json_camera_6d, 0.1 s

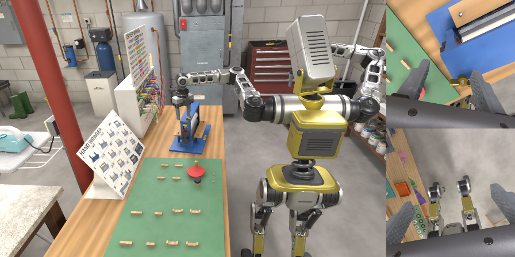R 595 -243 1307, 4 86 50, 100 1 -9, 110. L -54 -70 1325, 2 87 50, 79 -32 53, 59. Base. Camera 833, -4 -86 -50
{"right": {"position": [0.595, -0.243, 1.307], "rotation": [0.083, -0.506, 0.859, 0.996, 0.010, -0.090], "gripper": 0.110}, "left": {"position": [-0.054, -0.070, 1.325], "rotation": [-0.619, -0.379, 0.688, 0.785, -0.323, 0.528], "gripper": 0.059}, "base": [0.000, 0.000, 0.000]}

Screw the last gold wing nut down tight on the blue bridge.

{"right": {"position": [0.594, -0.243, 1.307], "rotation": [0.083, -0.506, 0.859, 0.996, 0.010, -0.091], "gripper": 0.110}, "left": {"position": [-0.053, -0.069, 1.323], "rotation": [-0.619, -0.379, 0.688, 0.785, -0.322, 0.529], "gripper": 0.059}, "base": [0.000, 0.000, 0.000]}
